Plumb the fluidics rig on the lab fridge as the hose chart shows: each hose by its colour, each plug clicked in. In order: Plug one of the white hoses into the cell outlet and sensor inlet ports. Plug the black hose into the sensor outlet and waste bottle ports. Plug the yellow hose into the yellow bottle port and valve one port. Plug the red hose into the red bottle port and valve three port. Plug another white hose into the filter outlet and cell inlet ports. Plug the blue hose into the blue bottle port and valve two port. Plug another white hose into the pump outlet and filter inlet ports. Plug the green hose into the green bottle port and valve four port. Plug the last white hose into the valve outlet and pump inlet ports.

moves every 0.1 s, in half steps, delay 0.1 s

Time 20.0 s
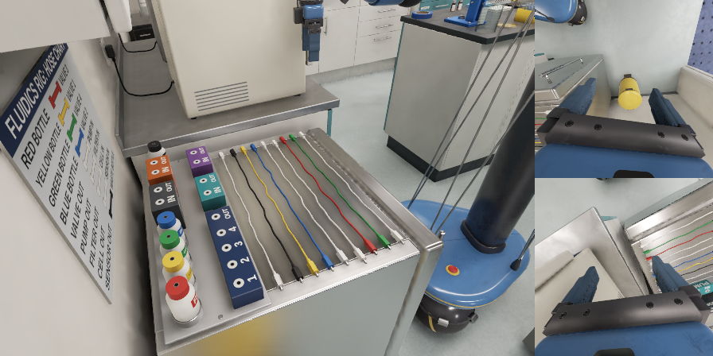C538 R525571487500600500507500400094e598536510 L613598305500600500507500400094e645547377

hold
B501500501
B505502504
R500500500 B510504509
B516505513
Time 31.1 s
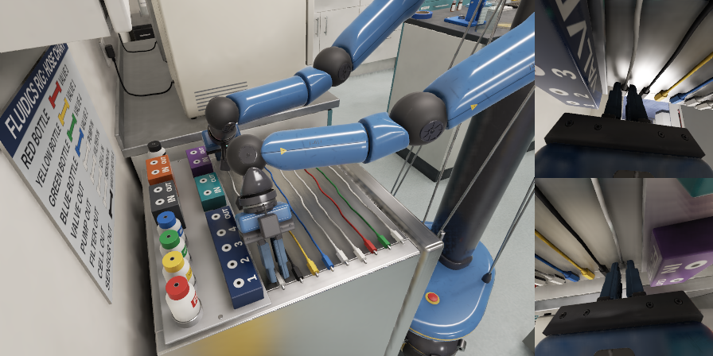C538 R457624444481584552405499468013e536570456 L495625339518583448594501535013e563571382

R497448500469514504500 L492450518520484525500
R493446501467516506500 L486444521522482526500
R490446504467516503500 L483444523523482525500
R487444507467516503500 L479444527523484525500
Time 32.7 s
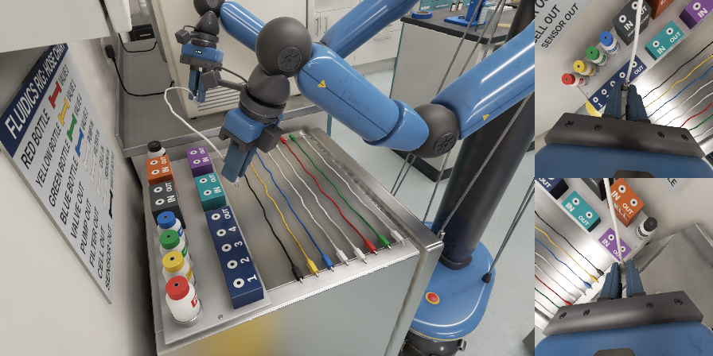C538 R446582447473590466406482528013e528573481 L476582365456590505549520585013e566574377

R455480451469514504500 L428482534522484526500
R445490431469514504500 L411490525520486525500
R440496417472514504500 L402496520517486522500
R439500410474512505500 L399498517516486520500
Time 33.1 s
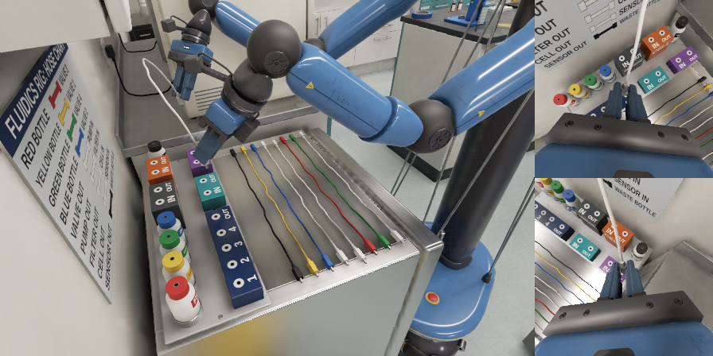C538 R435577435465577447411489543013e525568480 L458577373437577513534512593013e563570380

R441504413476512506500 L403502516516488520500
R451516426479512506500 L420516514513488520500
R463528445481510503500 L440528512511490517500
R479540468486506502500 L466540507508492512500
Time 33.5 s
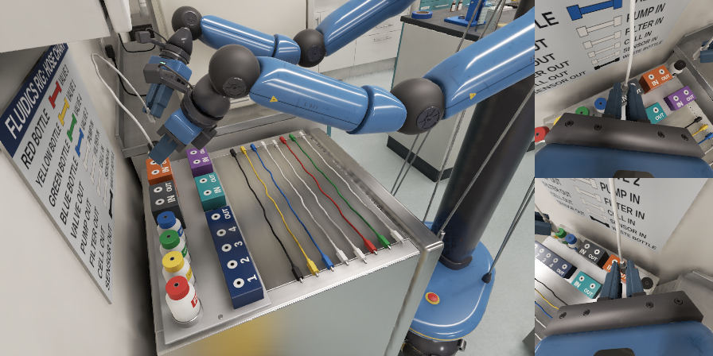C538 R424579419458567438415495552013e523562475 L440579376427567515524505597013e559563381

R492548488490504504500 L487548501505494509500
R500554497491504502500 L497554500504496507500
R501552499493504501500 L500552500504496507500
R500544500494504503500 L501544499504498504500
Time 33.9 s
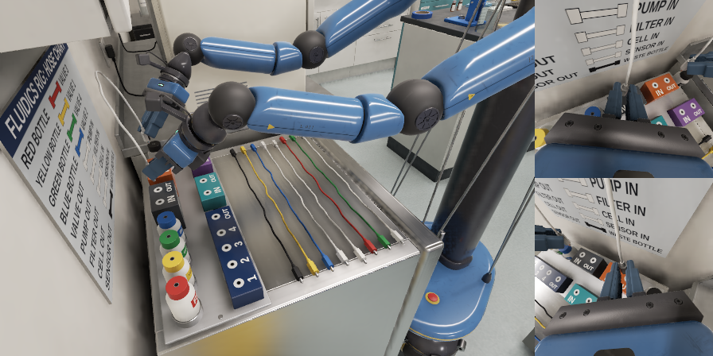C538 R421591414455560434417499556013e525565475 L435591377421560514519501598013e560566382

R501534501496502501500 L501536499503498503500
R501520501 L501520499
R501508499 L501508501501500501500
hold
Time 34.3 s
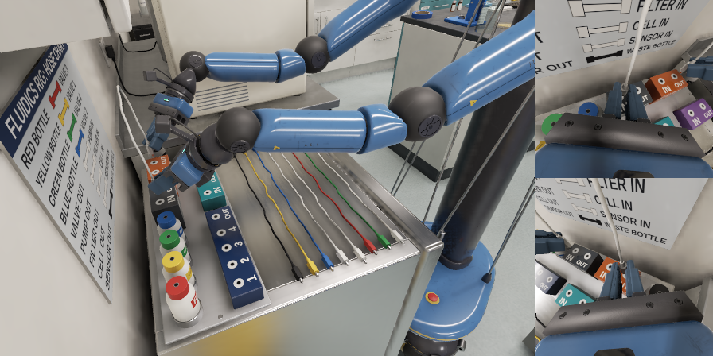C538 R421597414453558433418500557013e526567475 L435597377420558514517500598013e561568382

hold
R501498501
hold
hold
hold
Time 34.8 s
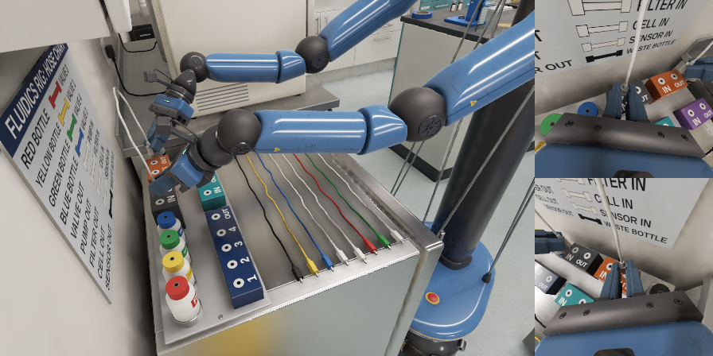C538 R421597414454558433418500557013e526567475 L435597377419557515518500598013e561568382

L501498501
hold
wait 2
R500506500499500501500 L501504499
R500514500498500504500 L500512497499500501500
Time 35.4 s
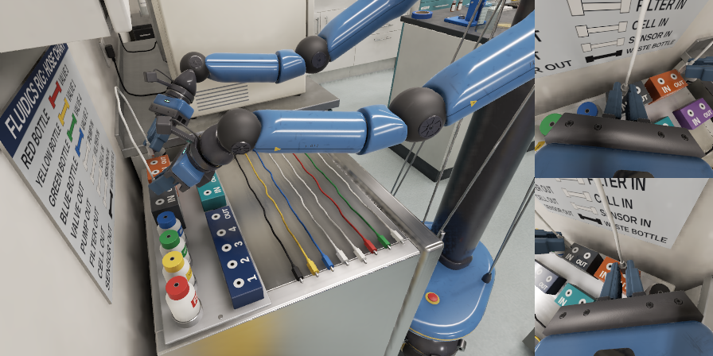C538 R421597414454558433418500557013e526567475 L435597377419557515518500598013e561568382

R499520501 L500518497
R500520500500498503500 L499518499
R500516500 L500516500
R500516500 L501514499
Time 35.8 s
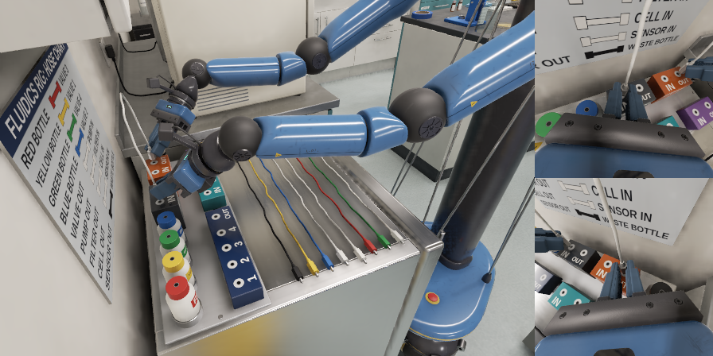C538 R421601414453556432417498556013e526568475 L435601377419557514518500598013e561568382

R500520500 L503520500
R500524500 L501526501
R500528500 L500528503
R500532500 L500530503
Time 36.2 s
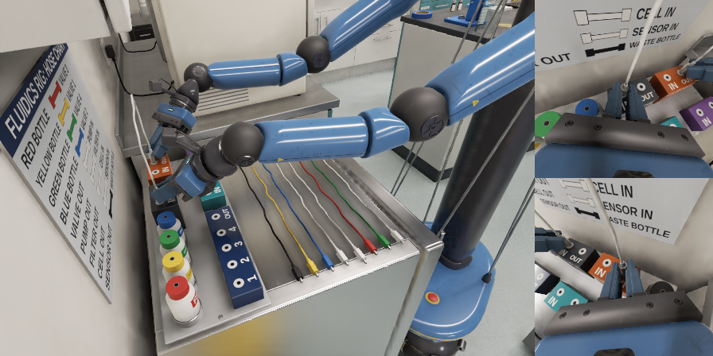C538 R421603414452554431417497556013e526568475 L435602376418555514517501599013e562568382

hold
R500524500
hold
hold
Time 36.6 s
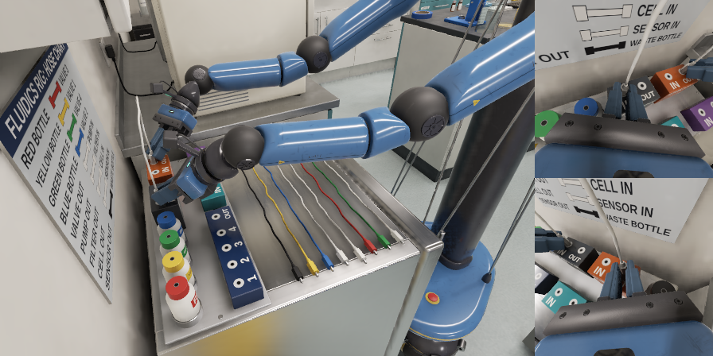C538 R421604414451554431417497556013e526568475 L435603376418555514517501599013e561568381

hold
R500512500 L500510503
R500502500503500494515 L501502501499502493514
R500500500502500496510 L503500503499502496510
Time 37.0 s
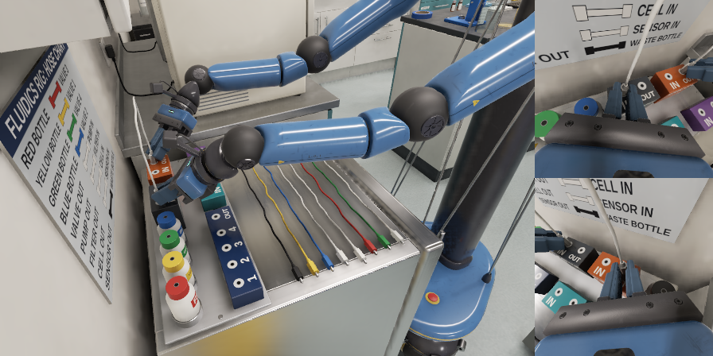C538 R421604414452555431417497556013e526568475 L435603376418555514517501599013e561568382

L503498503
hold
hold
hold
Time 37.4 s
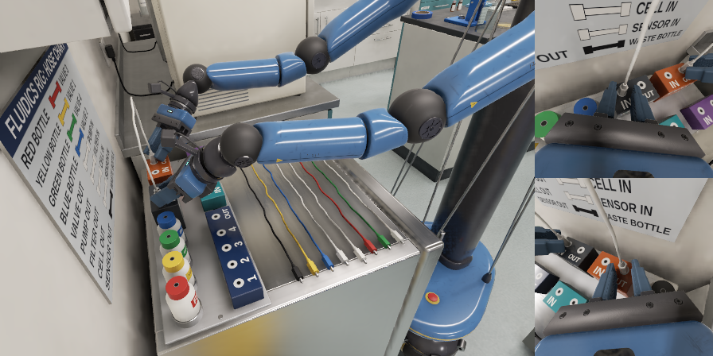C538 R421604414453556432417499556027e526568475 L435603377419557514518501598027e562569382

R503496503501500501500 L501498499
R509480513506498500500 L516482496496502496500
R520464528511494498500 L533464494492506491500
R529458541516492499500 L548458494489508488500
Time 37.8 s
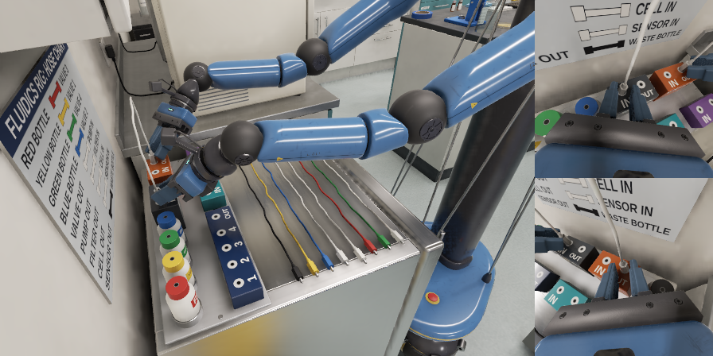C538 R422601416454558433417497555023e527570477 L437601376421559514519503598023e564571381

R539462551519492497500 L561462490489508485500
R548466567523490495500 L577470486487510482500
R556472582527488497500 L591474484483514478500
R562480585530486497500 L597480481480516475500
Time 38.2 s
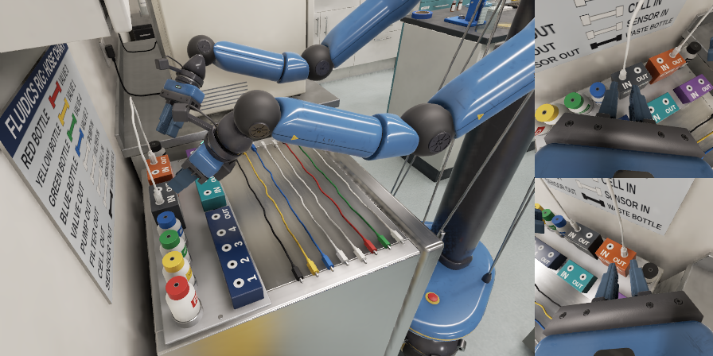C538 R430593427458567439414491549023e530575480 L450593374428568513526508596023e568577381

R562486582531484496500 L596486480480516475500
R557494567533484494500 L587496477480516472500
R548504549534484493500 L576504473479518471500
R536514527536484494500 L559514470477518472500
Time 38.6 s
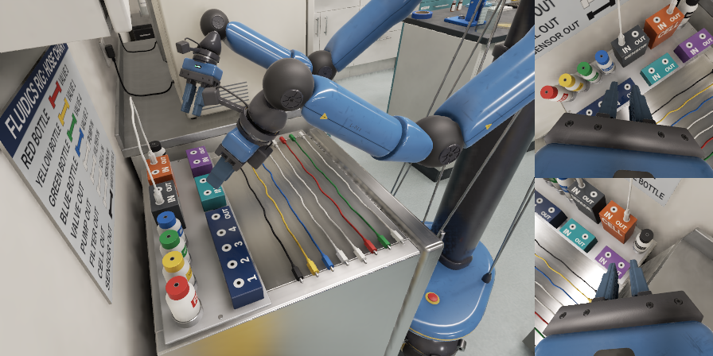C538 R444590446467583454408482535023e533580484 L473590369445583509541518589023e572582379

R529520511536484494500 L545522466477516472500
R527522503536484494500 L540522466479516471500
R526522498536484494500 L538522468479518471500
R526524498536486494500 L538522468478518474500
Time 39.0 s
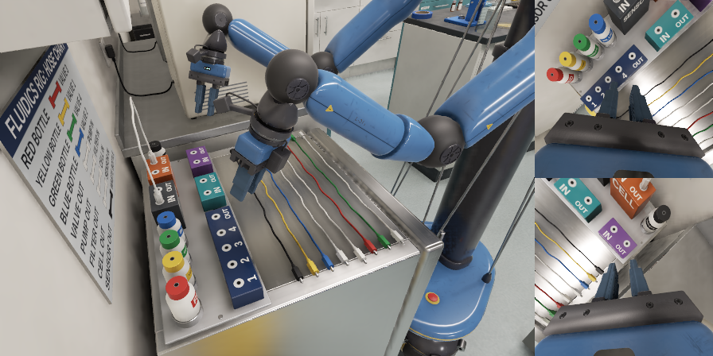C538 R450594449474592472404479521023e533580480 L482594363462592501555522581023e571580378

R524524500534486496500 L537524469478516474500
R524524500534484496500 L534524469477516472500
R523526498536484494500 L532524470477516472500
R520526498534486496500 L532528473478516474500
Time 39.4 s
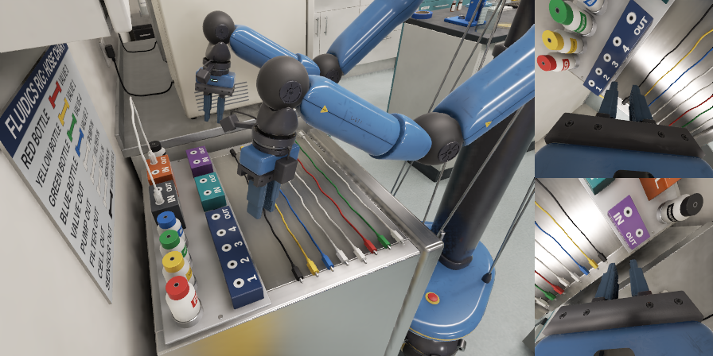C538 R456599448479598495402479503023e535580474 L490599355481598489569521569023e570579378

R521528499534486496500 L531530474478518474500
R521530499534484496500 L528528474477518475500
R518530499534484496500 L528528474477516475500
R518530499534486496500 L528530477478516474500
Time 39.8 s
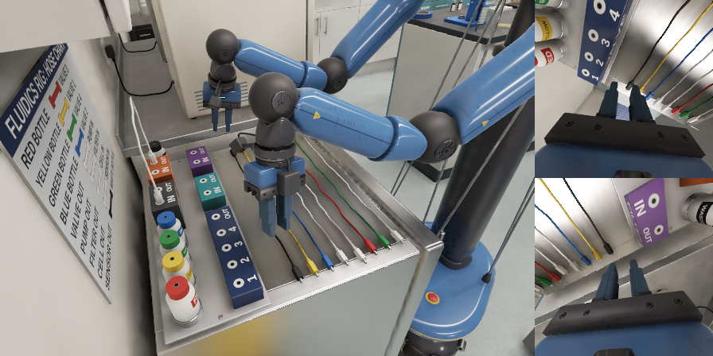C538 R460606448482597519402484487023e538580467 L496606349498596473582517555023e570579380

R518530499534486496500 L526530478478516474500
R517532498534486496500 L525532477477516475500
R516532499531486496500 L522532480477516475500
R510530499527488497500 L515530489483514478500
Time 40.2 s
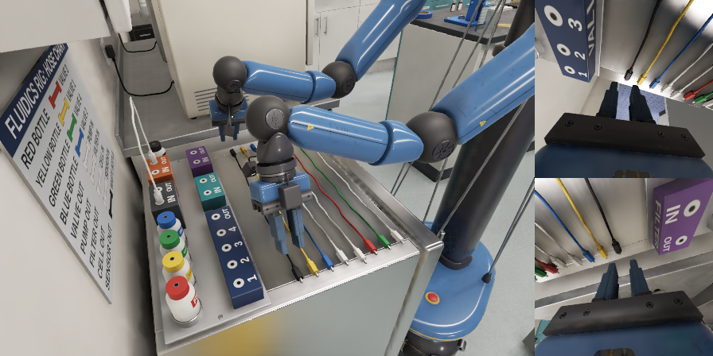C538 R464614448482588544404494471023e543582461 L503614343514588455591506541023e571582384

R506526500520490498500 L507526496486510485500
R501516501510494499500 L501516499492504491500
L500506500497502497500
R500500500500500500500
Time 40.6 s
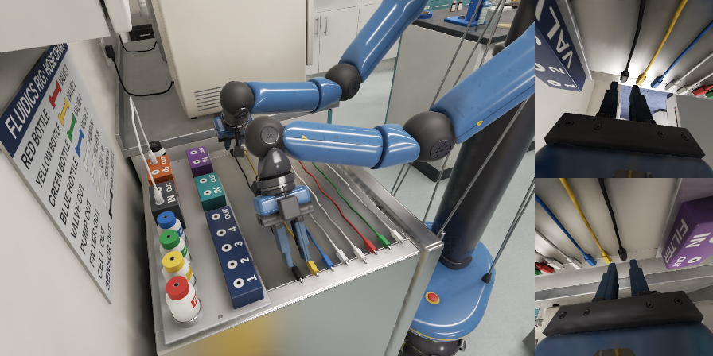C538 R465619448480582553406500465023e544582459 L504619342520582446594500535023e571582385

R501500499
hold
hold
R500508500 L501508501
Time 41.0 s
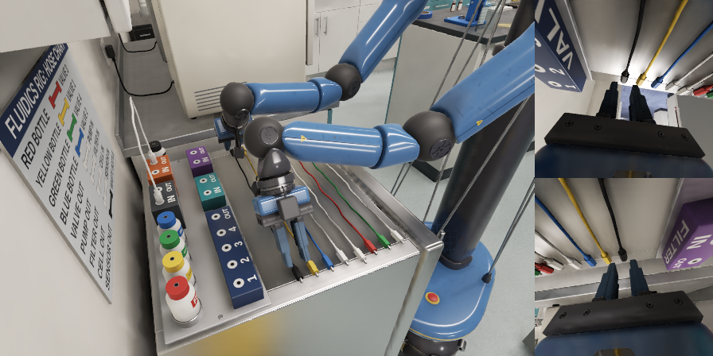C538 R465619448480582554406500465023e544582459 L504619342520582446594500534023e571582385

R500518500 L503518500
R500522500 L501522499
R500522500 L500522500
R500520500 L501520501
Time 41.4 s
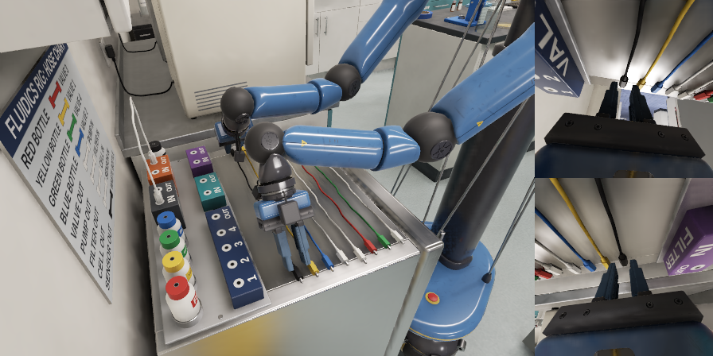C538 R465622448480582554406500465023e544582459 L505622342520582446594500535023e572582385

R500516500 L500516500
L500508500
hold
R500502500500500500477 L500500500500500500477
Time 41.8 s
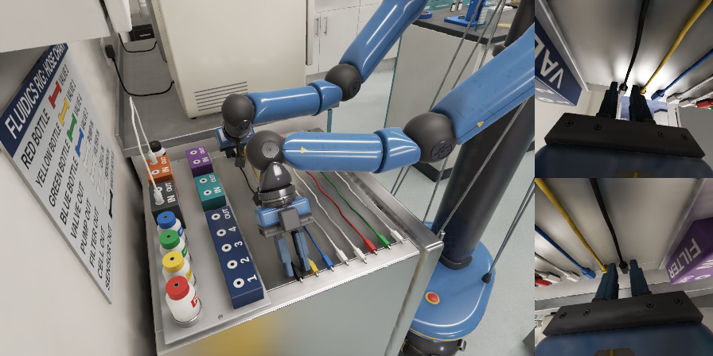C538 R465625448480582554406500465023e544582459 L505626342520582446594500535023e572583385

hold
hold
hold
L500500500
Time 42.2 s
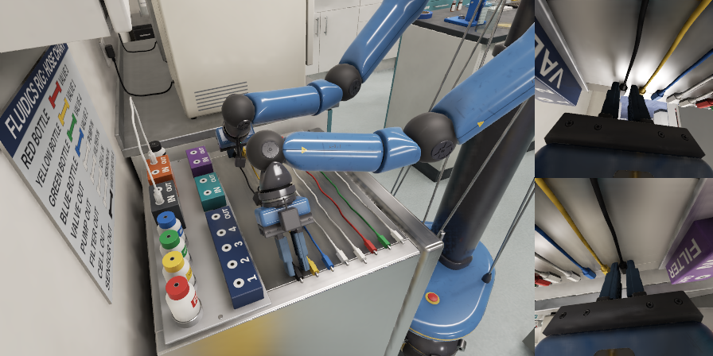C538 R465625448480582554406500465013e544582459 L505626342520582446594500535014e572583385

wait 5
L499502499
hold
R500502500
hold
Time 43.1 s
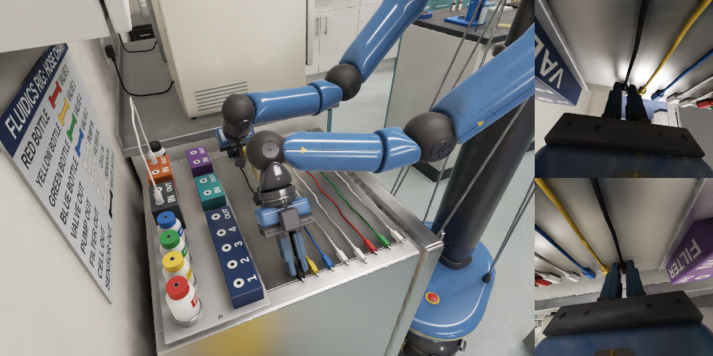C538 R465625448480582553406500465013e544582459 L505626342520582446594500535013e572583385

hold
R500484497490508504500 L499484501507494510500
R500466494477516508500 L495468507515488519500
R497454497470518509500 L491456514519484523500
R493450501470520509500 L485450519519482523500
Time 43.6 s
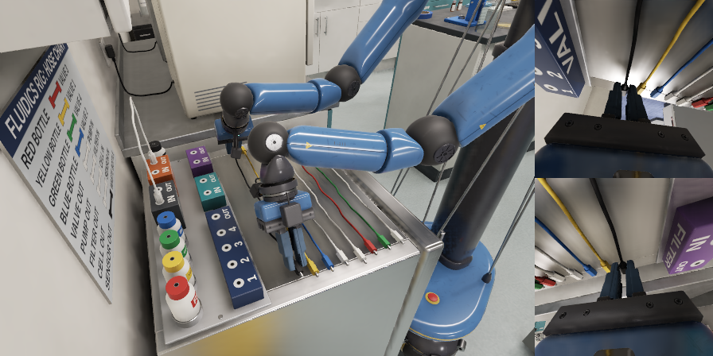C538 R465621447480587545404492473013e544583461 L504621343515587454591506540013e573584384

R486448502470520509500 L476448527520482525500
R480448502470520509500 L469448531520482525500
R479448503470520509500 L466446531519484526500
R477448505468520510500 L466448534519484526500
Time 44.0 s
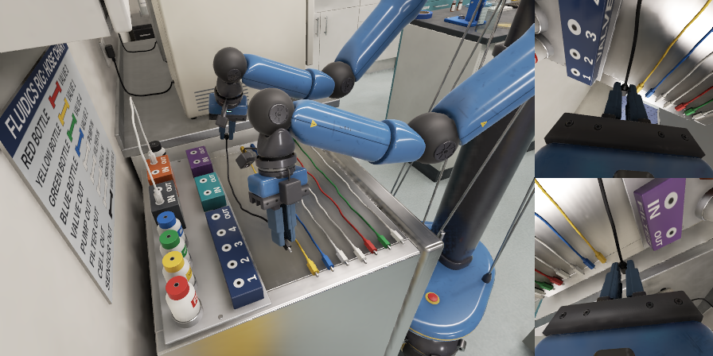C538 R462609447480594527402481491013e541582465 L498609349502595468582516554013e571581382

R477446505468518510500 L465446535520482525500
R477446505468518510500 L465446535520482525500
R477448505468520510500 L466448537520484525500
R476452506470520509500 L463450540519484526500
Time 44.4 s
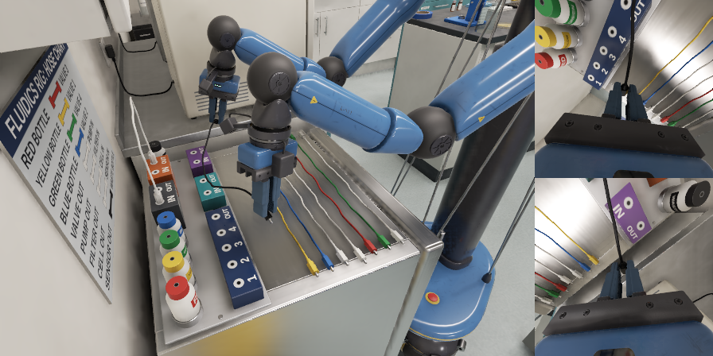C538 R456597448475596507404474511013e537580469 L490598357486597482570522567013e568577381

R477456505470520509500 L461456544519482526500
R477458505468520510500 L461460547520482525500
R476462506468520510500 L461462549520484525500
R477464505468520510500 L460464554519484526500
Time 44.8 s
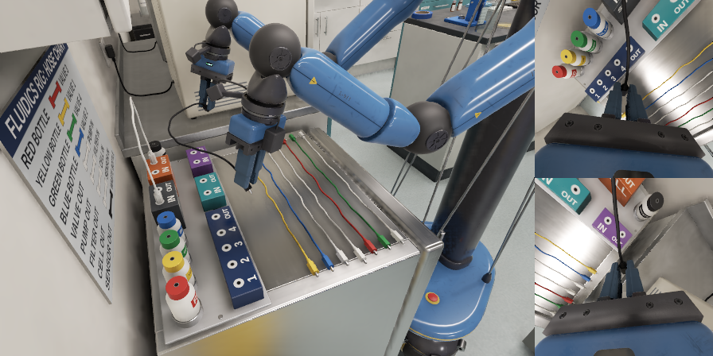C538 R451588449467594488410472533013e534578475 L481588367469595494556524580013e566575382

R477466505468520510500 L460466554520484528500
R474466505468518510500 L457466551520484528500
R468470494468518510500 L447470546520482525500
R458476484470520511500 L436474540520482525500
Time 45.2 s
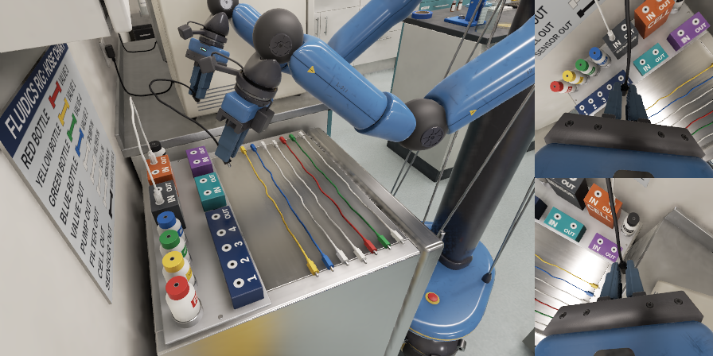C538 R444579450456585470419477554013e532578481 L470580380449586503538520590013e565574386

R443484471470520511500 L418484529519484526500
R431490458471518510500 L403492521519484526500
R424496450471518510500 L393496514517484525500
R424502447473518509500 L393500508516486523500
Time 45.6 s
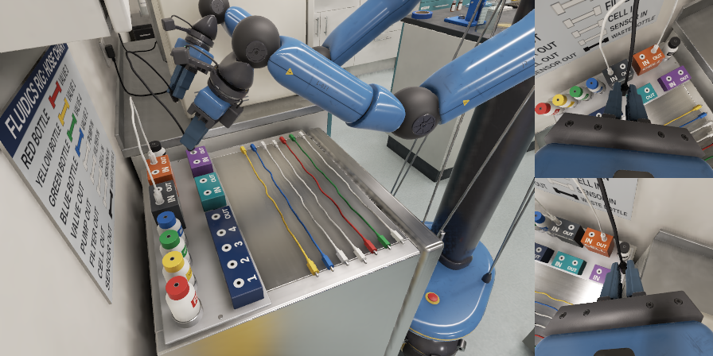C538 R430577441445573459430486570013e529574480 L449577386433574507523511597013e560567388

R433510451474516507500 L405512506515486522500
R445520458478514509500 L423524505513486520500
R466532475483512508500 L455536504511490517500
R486538488487508507500 L482546501507494513500
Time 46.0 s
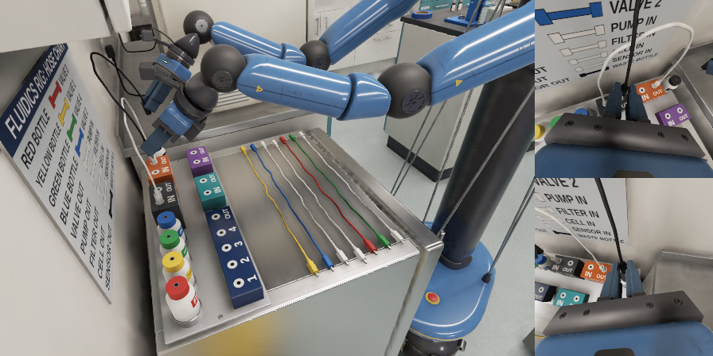C538 R418580433438564455438495578013e527571478 L432581387424564508513504599013e556559388

R497544497491506505500 L494554500504496507500
R501546499494504503500 L500554500503496506500
R501542499494504503500 L501548499503496506500
R500534500494504503500 L501540499504496504500
